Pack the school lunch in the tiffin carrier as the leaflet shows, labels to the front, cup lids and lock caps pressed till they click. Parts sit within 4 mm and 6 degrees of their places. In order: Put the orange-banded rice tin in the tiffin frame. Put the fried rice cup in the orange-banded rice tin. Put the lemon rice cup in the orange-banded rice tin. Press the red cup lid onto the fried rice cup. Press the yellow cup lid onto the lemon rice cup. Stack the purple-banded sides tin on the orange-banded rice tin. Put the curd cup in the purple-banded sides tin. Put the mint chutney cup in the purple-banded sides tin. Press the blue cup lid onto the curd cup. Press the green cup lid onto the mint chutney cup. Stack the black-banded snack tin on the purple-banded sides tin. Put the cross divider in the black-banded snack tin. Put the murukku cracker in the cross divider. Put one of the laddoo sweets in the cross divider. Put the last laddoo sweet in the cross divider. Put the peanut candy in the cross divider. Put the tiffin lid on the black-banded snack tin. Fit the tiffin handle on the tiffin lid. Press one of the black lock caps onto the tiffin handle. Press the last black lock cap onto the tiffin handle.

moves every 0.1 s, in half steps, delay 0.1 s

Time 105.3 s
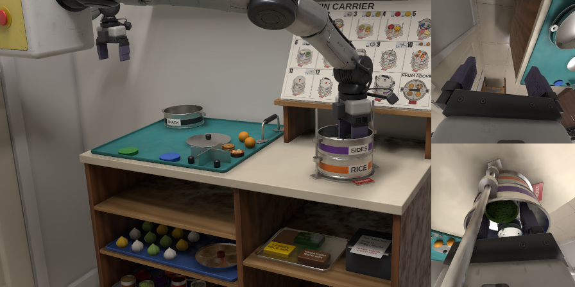C518 R581617605500600500525500403060e530524562 L408580760500600500580500440094e333549730

R500496500
R497472501
R494448504
R479438512500498500500
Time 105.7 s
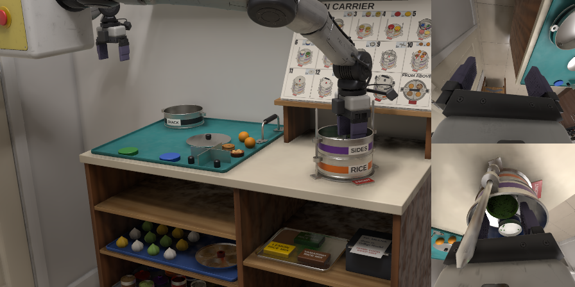C518 R580609605500600500525500403060e529520559 L408580760500600500580500440094e333549730

R459442522500496500500
R435464535500494500500e498474476
R418486544500492500505e499482489
R409498550499492502500e500490500
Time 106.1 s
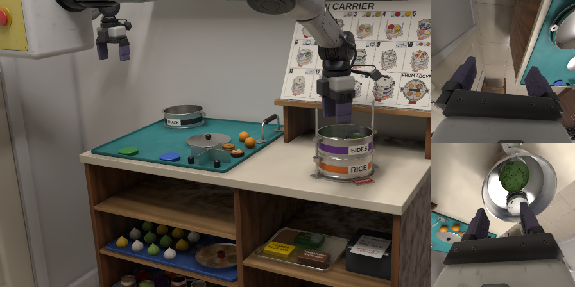C518 R565602613501600500530500405060e529515553 L408580760500600500580500440094e333549730

R409504550501492503500e502496507
R409506550502492501500e504498514
R408504547500492500508
R407504545499492502500
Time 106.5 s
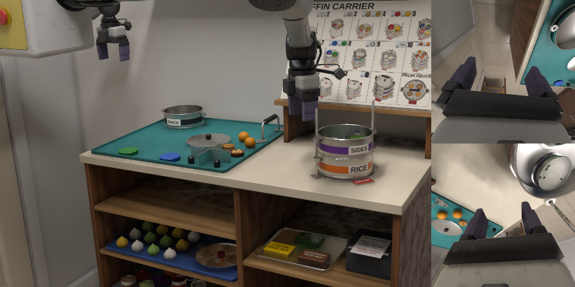C518 R547603623501600500535500406073e529514556 L408580760500600500580500440094e333549730

R407508545499492502500
R406510540500490500500
R403510537500490500500e506504538
R404510533499492502500e506504544
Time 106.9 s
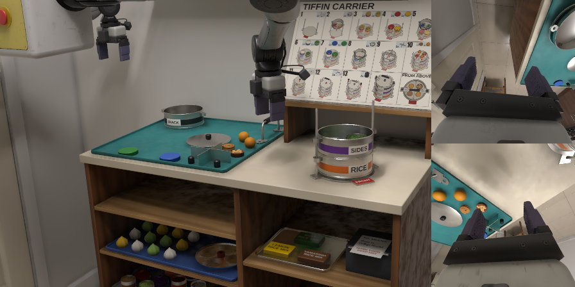C518 R526605632501600500541500409072e531515563 L408580760500600500580500440094e333549730

R405512531501492503500e504510550
R404516529502492501500
R401516526500492500500
R401516524500492500500
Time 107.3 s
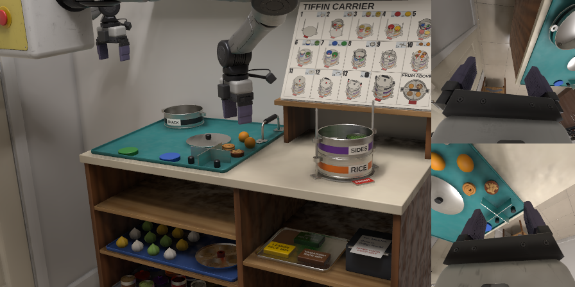C518 R502609639501600500547500412072e531519574 L408580760500600500580500440094e333549730

R402518522500492500500e497522566
R401520517499492502500
R401520517499492502500
R401518517500492500500
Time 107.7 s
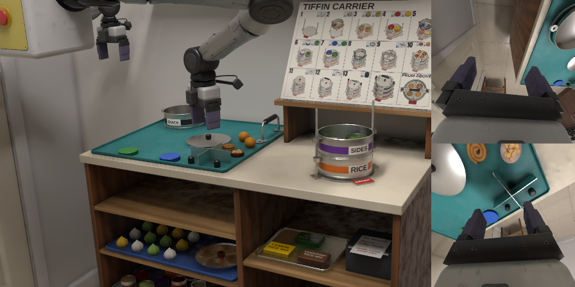C518 R480613643500600500553500415072e529525590 L408580760500600500580500440094e333549730

R405522519500492500500e476540576
R421536516502492501500e473542567
R442548510500494500500
R470548502
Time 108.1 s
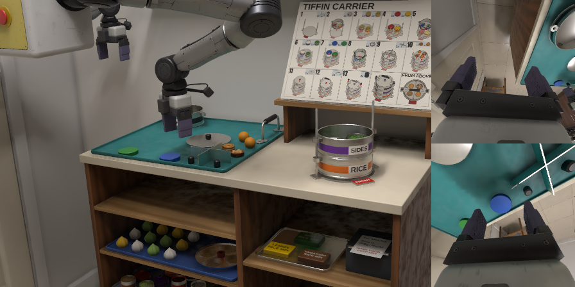C518 R465620646501600500557500418072e523535604 L408580760500600500580500440094e333549730

R489538501
R500524500
R502510501
hold
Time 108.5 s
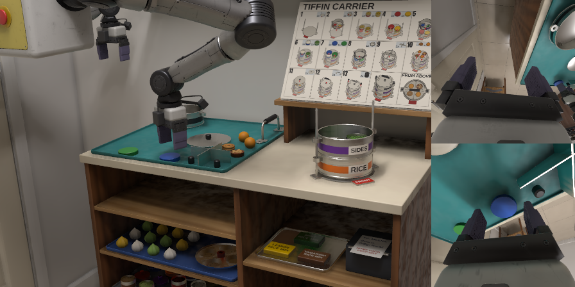C518 R464626646501600500557499418072e522539605 L408580760500600500580500440094e333549730

R500500500
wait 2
R500524500
R500544500
R498544499
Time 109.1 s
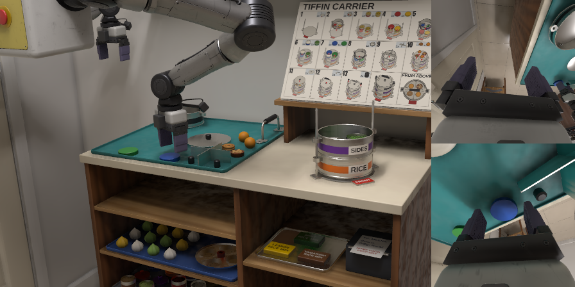C518 R464631646500600500557499418072e520542605 L408580760500600500580500440094e333549730

R500530500e494512506
R502516501
hold
hold
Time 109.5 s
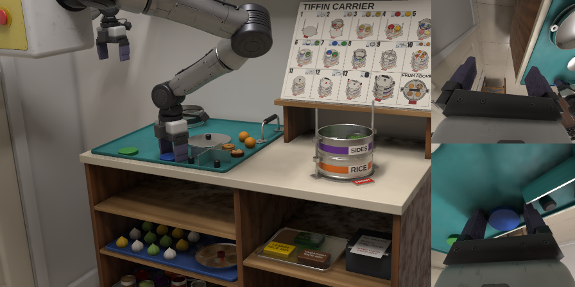C518 R464635646500600500557500418072e519544606 L408580760500600500580500440094e333549730

R498500499500500500460
R500500500500500500460
R500498500500500500460
hold
R500500500500500500460
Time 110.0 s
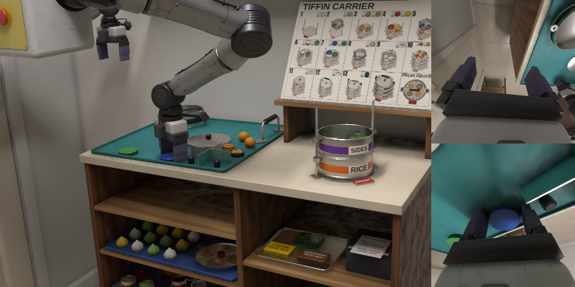C518 R464635646500600500557500418059e519544606 L408580760500600500580500440094e333549730

R500500500500500500490
R500500500500500500490
R500500500500500500490
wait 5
R504472499
R512444496
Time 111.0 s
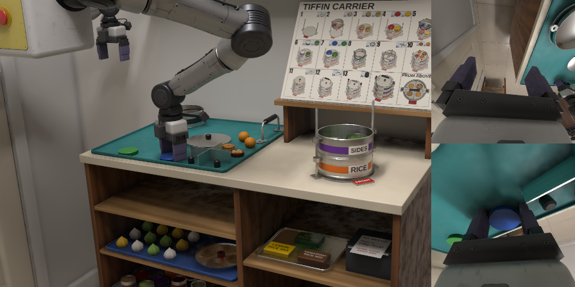C518 R464633646500600500557500418059e520543606 L408580760500600500580500440094e333549730

R537434489500502500500
R561436482500504500500e535440446
R579442478499504502500e534432437
R588450477500504500500
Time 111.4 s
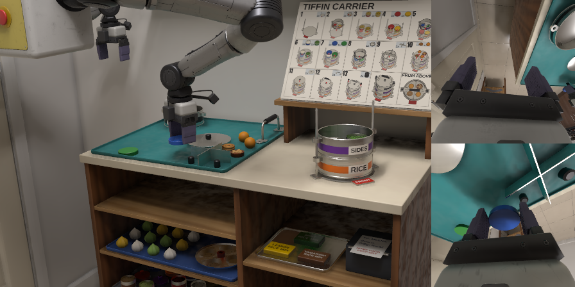C518 R476619642500600500555500416059e527530595 L408580760500600500580500440094e333549730

R590454476500506500500
R589454475500506500500
R590454476500506500500
R590454476498506499500e505454428
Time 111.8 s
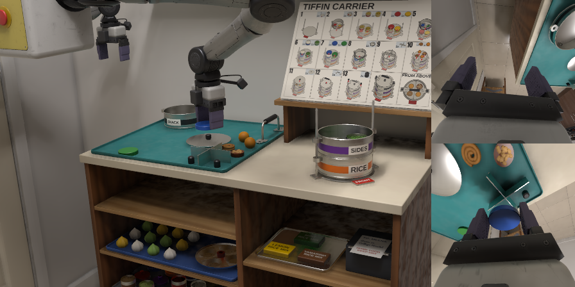C518 R498607636500600501551501414059e531520576 L408580760500600500580500440094e333549730

R590454476498506499500
R590454476
R591456474500506500500
R592458472500506500500
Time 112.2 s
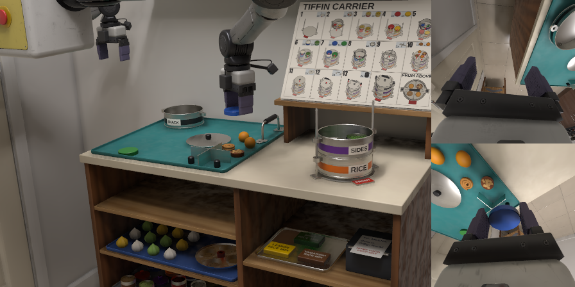C518 R516598631499600500548500412059e530512561 L408580760500600500580500440094e333549730

R592458470501506498500
R592460470500506500500
R592466465497506501500e491486463
R591470461497506501500e493488470
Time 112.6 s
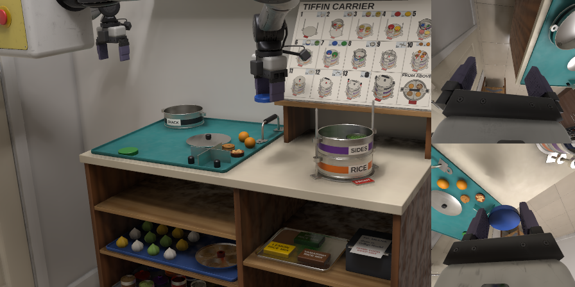C518 R536589624499600500544500410059e528510551 L408580760500600500580500440094e333548730

R591476457496506505500e492496472
R588484451497506508500e496500482
R586492445497506509500e497500489
R583506441494506511500e502504501
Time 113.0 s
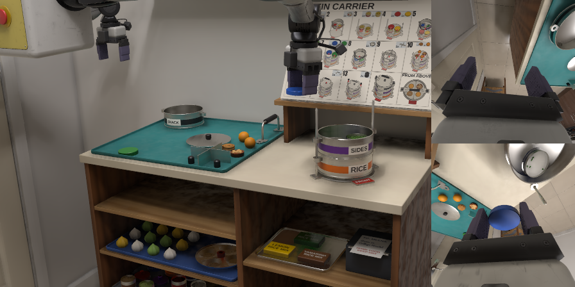C518 R556585614493600498540501408059e527509546 L408580760500600500580500440094e333548730

R575528441494506511500e504510512
R565548446494504511500e509514528
R546570463
R526582479499502502500
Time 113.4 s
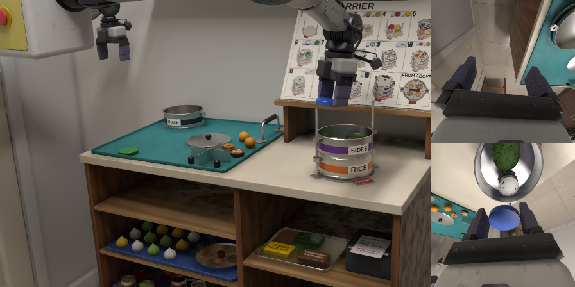C518 R571598602485599495537501407059e528512551 L408580760500600500580500440094e333549730

R510570491
R503546497
R502524501
R499512502
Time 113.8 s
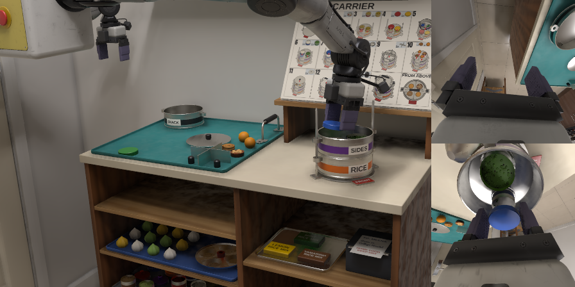C518 R572607601485599495536501407059e529517556 L408580760500600500580500440094e333549730

hold
R500502500
hold
hold
R498510499
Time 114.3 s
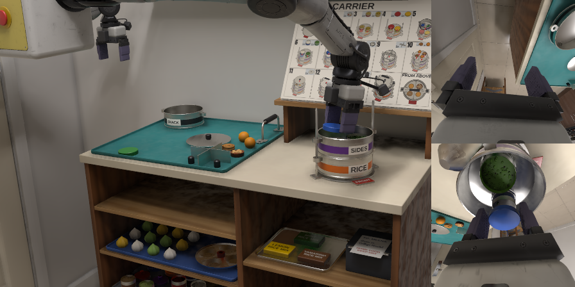C518 R572607601485599495536501407059e529517556 L408580760500600500580500440094e333549730

R498522499
R500524500
R500522500
R500518500
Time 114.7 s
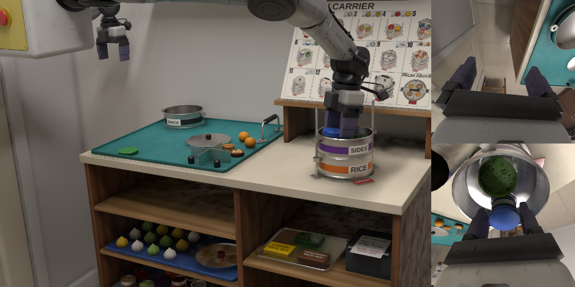C518 R572611601485599495536501407059e529520558 L408580760500600500580500440094e333549730

R500512500
R496506499
R492502497501500498500
R494502498503500491500
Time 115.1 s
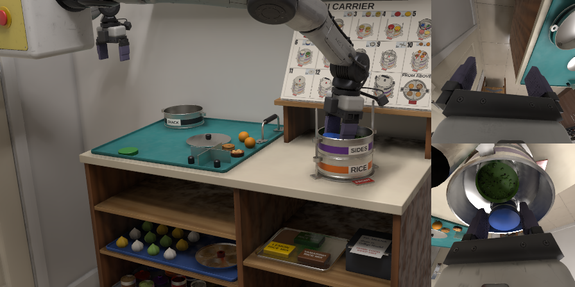C518 R571614601486599495536501407059e529520558 L408580760500600500580500440094e333549730

R498502499505500485500
R500502500506500481500
R500502500506500483500
R502502501504500489500
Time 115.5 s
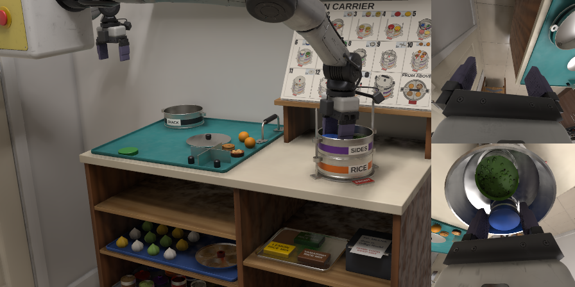C518 R571614601498600500536500407059e528519553 L408580760500600500580500440094e333549730

R504502501
hold
hold
hold
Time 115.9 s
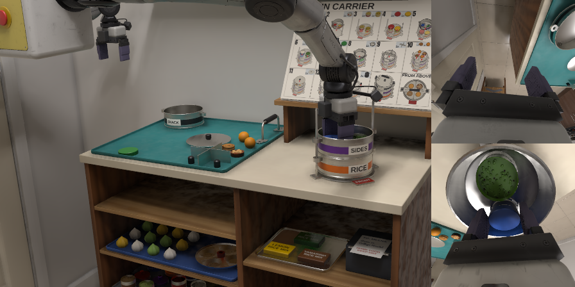C518 R571615601500600500536500407059e528519552 L408580760500600500580500440094e333549730

R501508498
R499516497
R499520497
R497524497
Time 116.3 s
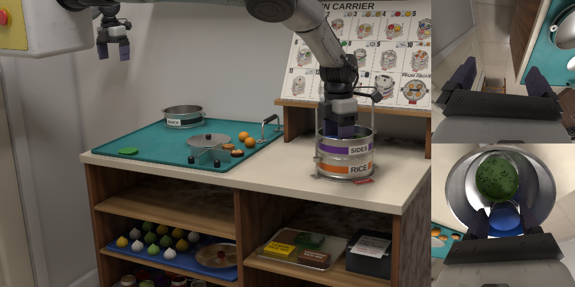C518 R571616601499600500536500407059e528519553 L408580760500600500580500440094e333549730

hold
R497516497
R497506497
R498498499
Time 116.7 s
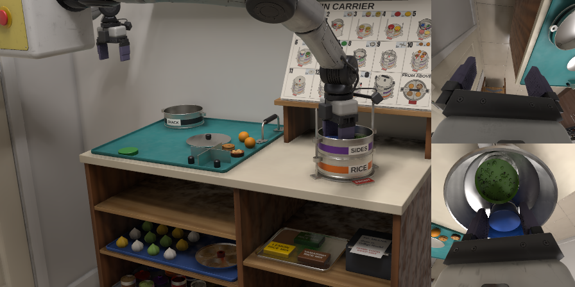C518 R571616601500600500536500407059e528519553 L408580760500600500580500440094e333549730

R498496499
hold
hold
R500498500
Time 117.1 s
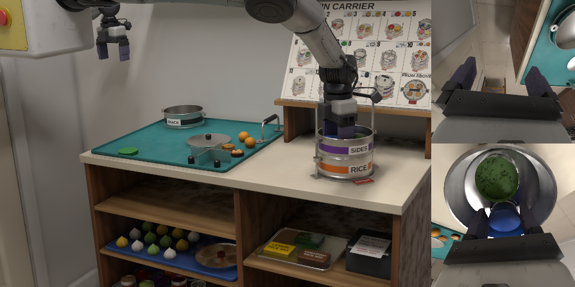C518 R571615601500600500536500407059e528519553 L408580760500600500580500440094e333549730

R500498500500500500510
R500500500500500500506
R500500500
hold
hold
